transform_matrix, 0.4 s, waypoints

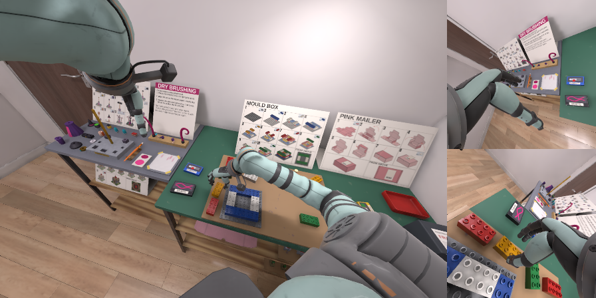R 426 -241 63, 0 1 -100, 78 63 1, 43, tips 13 11 105, 18 67 105, 4 67 105. L 476 -43 398, 0 0 -100, -100 0 0, 81, tips 13 10 103, 18 -89 104, 3 -90 105. Base. Camera 123 -47 595, 61 -41 -67, -52 -85 6
right matrix: -0.626 0.780 0.001 0.426 0.780 0.626 0.010 -0.241 0.007 0.007 -1.000 0.063; gripper: 0.043; thumb: 0.013 0.011 0.105; index: 0.018 0.067 0.105; middle: 0.004 0.067 0.105
left matrix: 0.000 -1.000 0.000 0.476 -1.000 0.000 0.002 -0.043 -0.002 0.000 -1.000 0.398; gripper: 0.081; thumb: 0.013 0.010 0.103; index: 0.018 -0.089 0.104; middle: 0.003 -0.090 0.105
base: 0.000 0.000 0.000

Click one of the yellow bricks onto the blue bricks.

right matrix: -0.598 0.801 0.001 0.431 0.801 0.598 0.001 -0.240 0.000 0.002 -1.000 0.034
left matrix: 0.000 -1.000 0.000 0.475 -1.000 0.000 0.001 -0.043 -0.001 0.000 -1.000 0.398
